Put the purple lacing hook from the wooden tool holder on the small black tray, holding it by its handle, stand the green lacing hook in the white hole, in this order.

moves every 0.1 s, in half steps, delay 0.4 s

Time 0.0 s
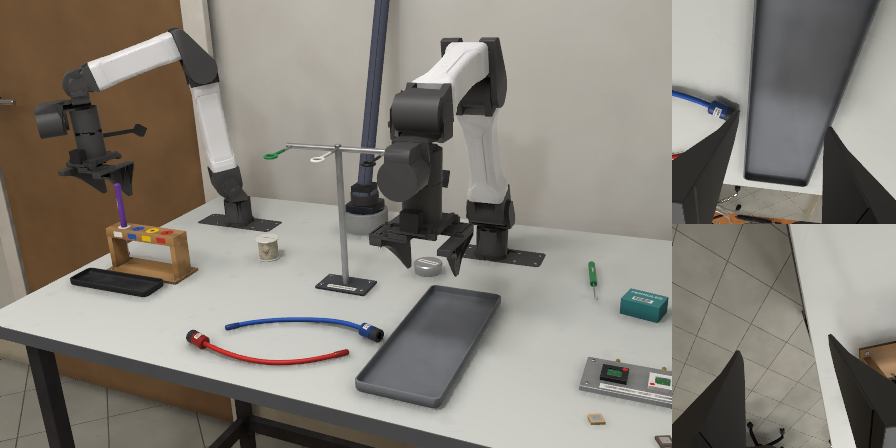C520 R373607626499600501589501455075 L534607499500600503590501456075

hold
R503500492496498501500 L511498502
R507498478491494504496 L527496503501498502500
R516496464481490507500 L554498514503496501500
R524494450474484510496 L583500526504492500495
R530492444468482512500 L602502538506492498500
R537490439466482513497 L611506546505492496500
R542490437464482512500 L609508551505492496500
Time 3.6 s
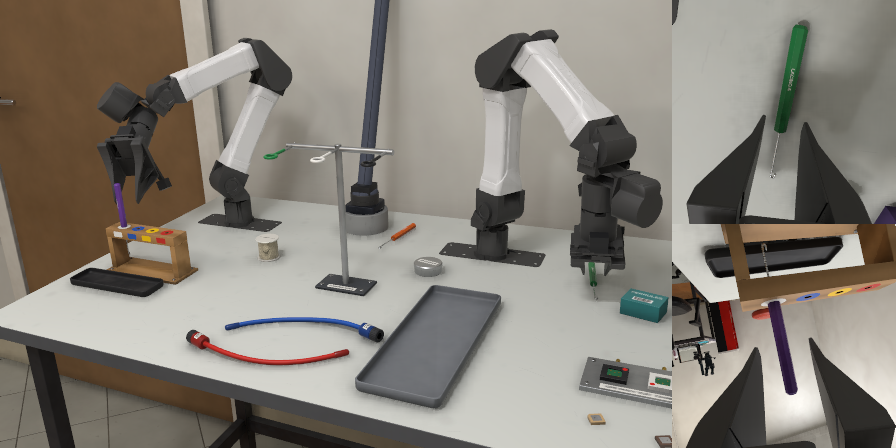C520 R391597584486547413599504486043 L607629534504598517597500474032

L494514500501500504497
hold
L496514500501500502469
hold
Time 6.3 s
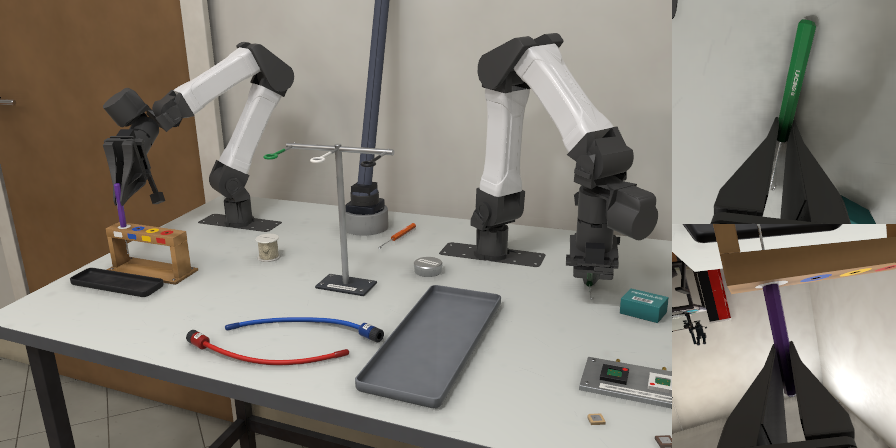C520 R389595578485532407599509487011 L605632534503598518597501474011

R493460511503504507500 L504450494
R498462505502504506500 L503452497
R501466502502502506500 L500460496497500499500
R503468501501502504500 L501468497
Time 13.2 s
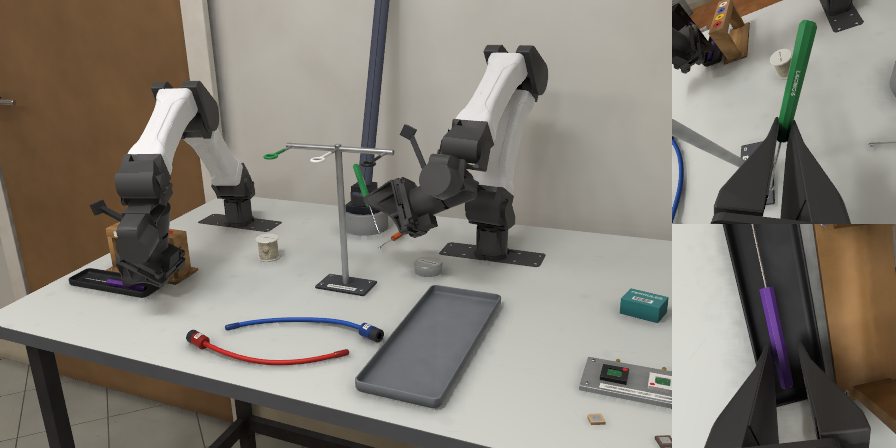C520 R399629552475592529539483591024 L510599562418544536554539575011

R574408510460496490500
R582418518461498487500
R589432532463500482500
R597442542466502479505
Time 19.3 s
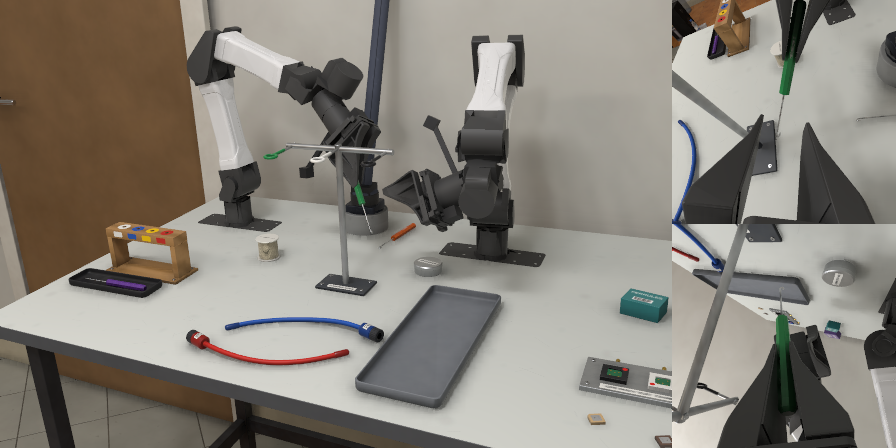C520 R508589571545554428560542568011 L521594557418544536554540574036

R382478504523530504500
R383478502520530503500
R384476499520532503500
R382474500522532502500
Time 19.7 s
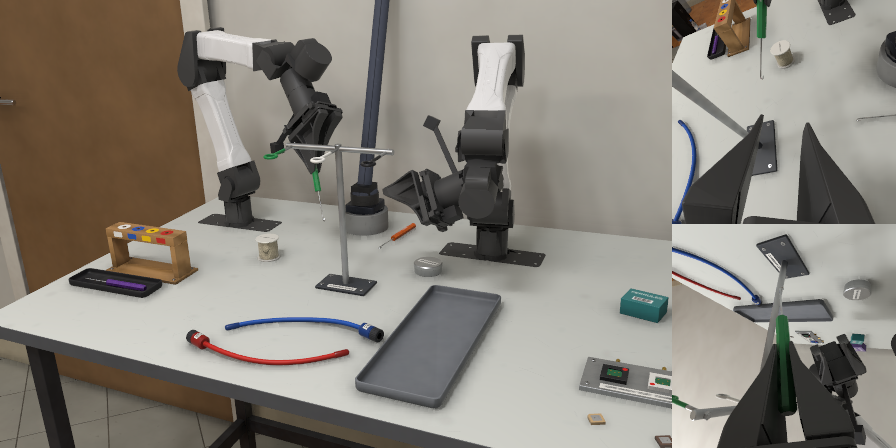C520 R487583575532566432571531563011 L521594557418544536554540574036

R385474501522532500500
R384478503523532498500
R384480503522532496500
R383478502522532496500
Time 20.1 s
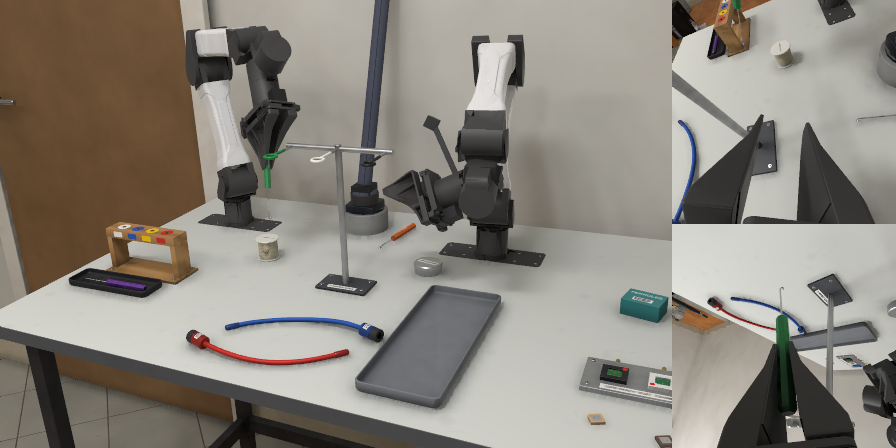C520 R464581574515577438583524551011 L521594557418544536554540574036

R384484503519532495500
R382492504519532493500
R381502509518534491500
R381510509517534489500
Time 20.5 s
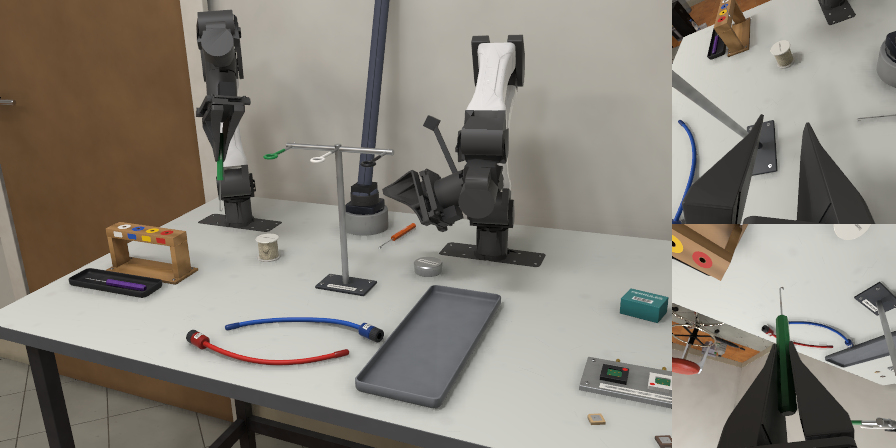C520 R441577574503585448592517534011 L521594557418544536554540574036

R385516518517534487500
R389520523514532486500
R407524525510528488500
R429528521507522491500
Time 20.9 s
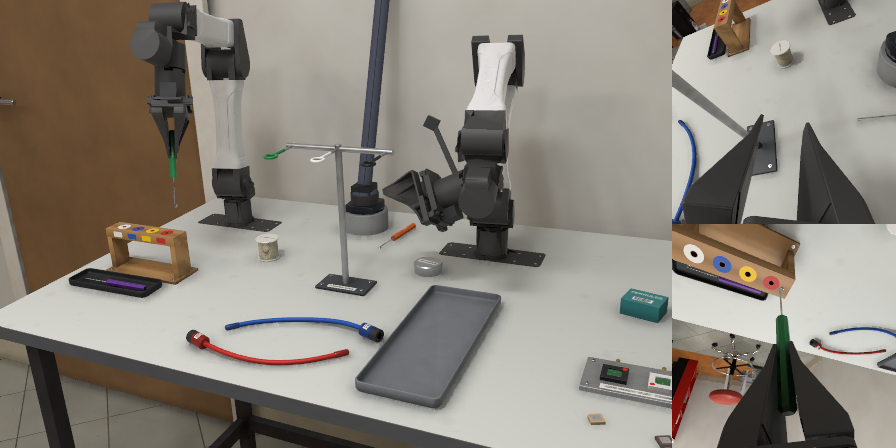C520 R417575575496591459598511514011 L521594557418544536554540574036

R460518517502514495500
R482506509496506501500
hold
R500500500
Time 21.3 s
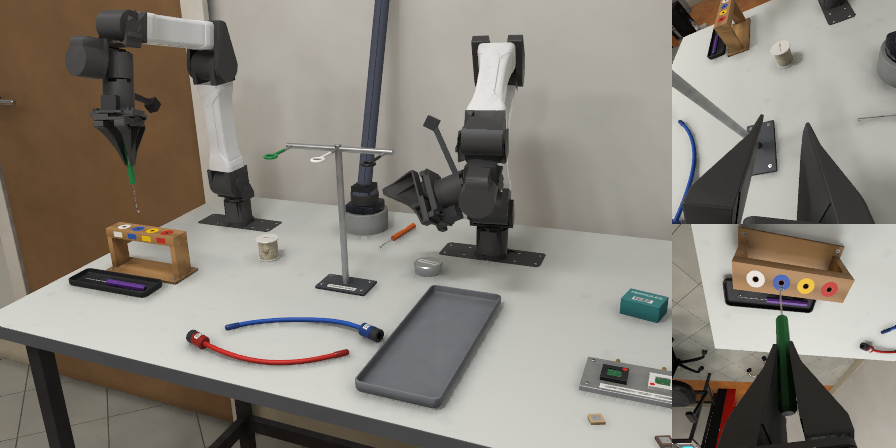C520 R396579578494595468600503492011 L521594557418544536554540574036

hold
hold
R495504498499498503500
R490512495501498502500
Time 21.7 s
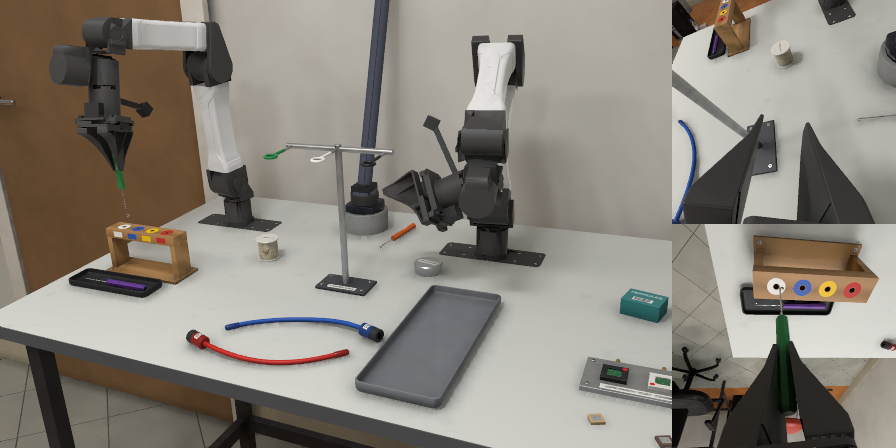C520 R391581580493595469599502486011 L521594557418544536554540574036

R487518494503500503500
R488520492
R489520493503500501500
R491518493
hold
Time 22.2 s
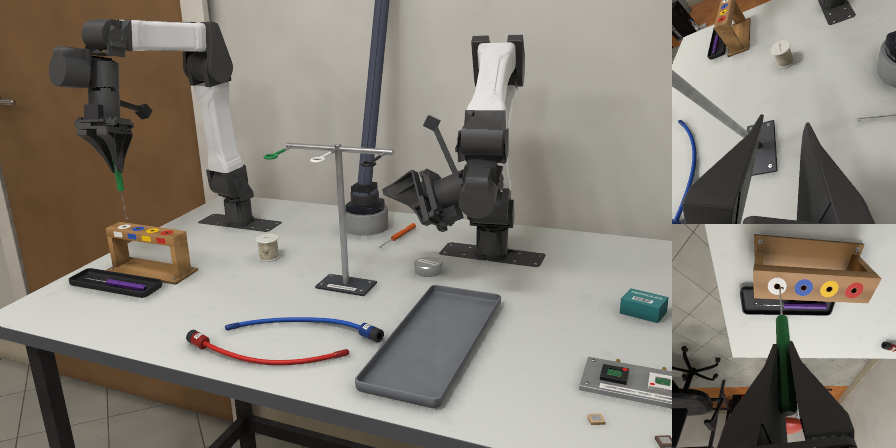C520 R390583580493595470599503486011 L521594557418544536554540574036

hold
hold
R496506500501500502500
R496504501
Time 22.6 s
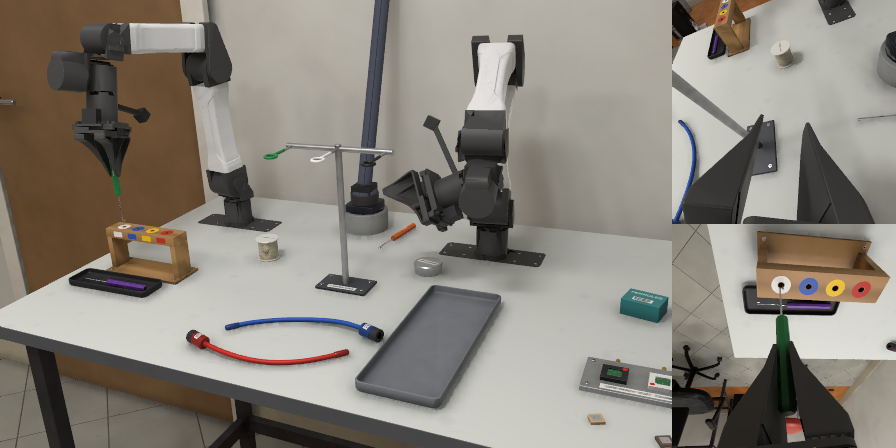C520 R389584579492595470599504486011 L521594557418544536554540574036

R496502501500498504500
R499502503498498505500
R495506504
R495506504497500503500
R494506502
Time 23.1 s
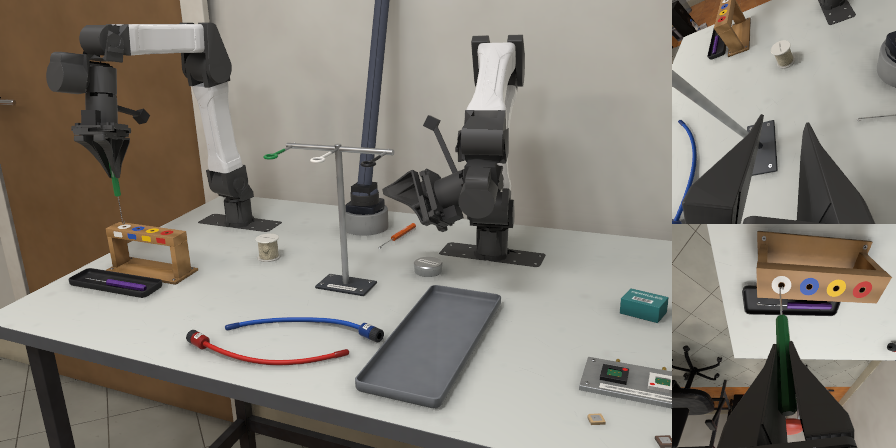C520 R389585579492595470599504486011 L521594557418544536554540574036

R494506502
R493506503
hold
R494498502498502505500
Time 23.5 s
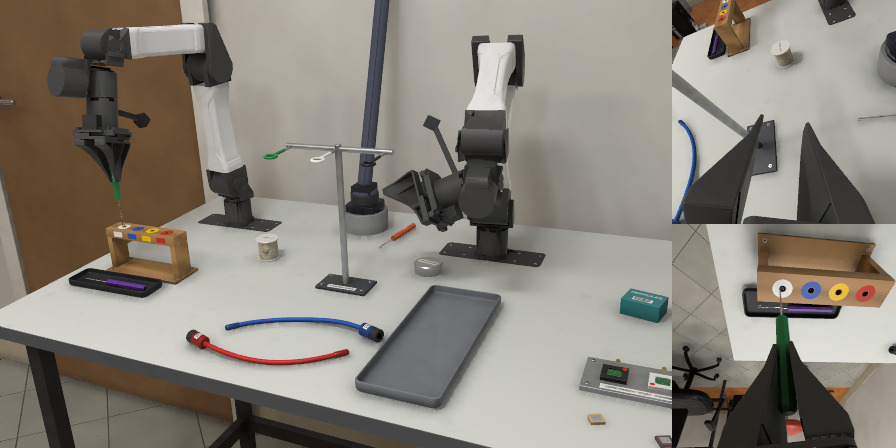C520 R389587579492595470599504486011 L521594557418544536554540574036

hold
hold
R496500500
R497504499
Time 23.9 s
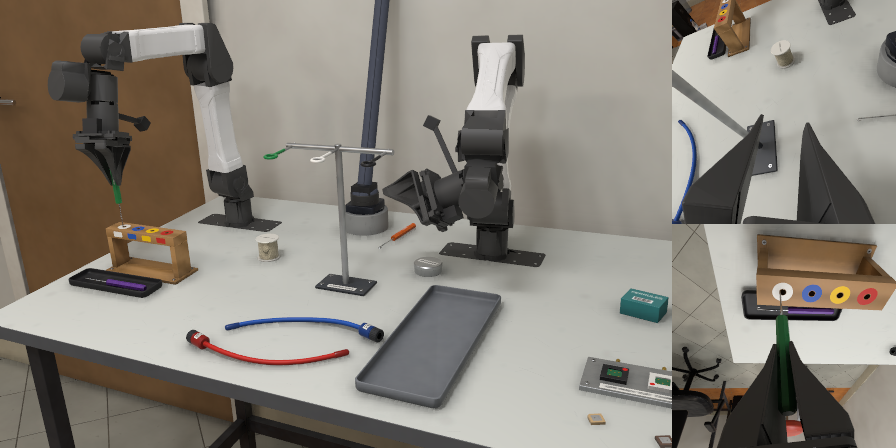C520 R389588579492595470599504486011 L521594557418544536554540574036

R499510498
R500514496499500503500
R502522495
R501526497
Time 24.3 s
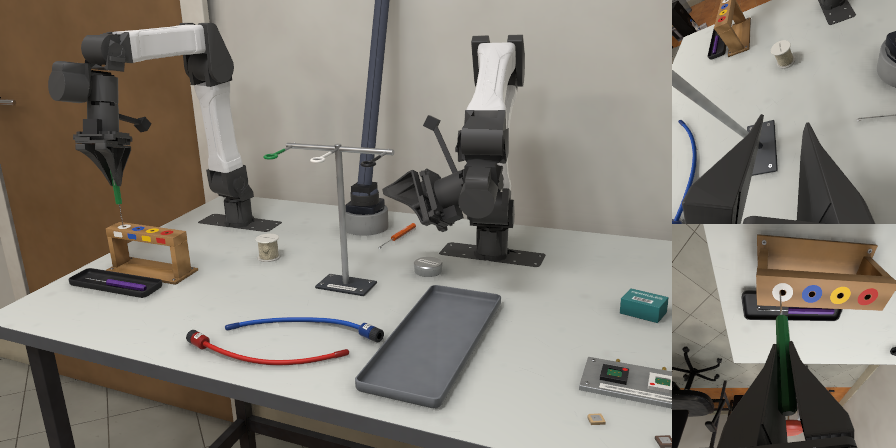C520 R389589579492595470599504486011 L521594557418544536554540574036

R502532499
R501528497
R501520497
R499510498
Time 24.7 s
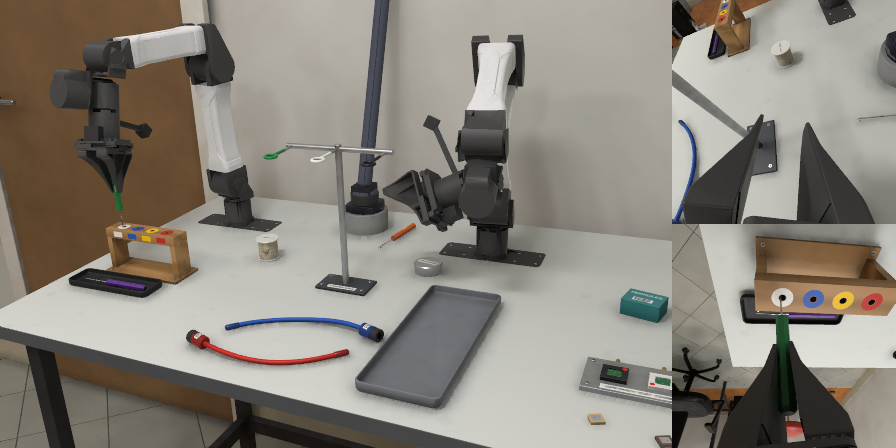C520 R389593578492595469599504486011 L521594557418544536554540574036

R500504500
hold
R500496500
hold
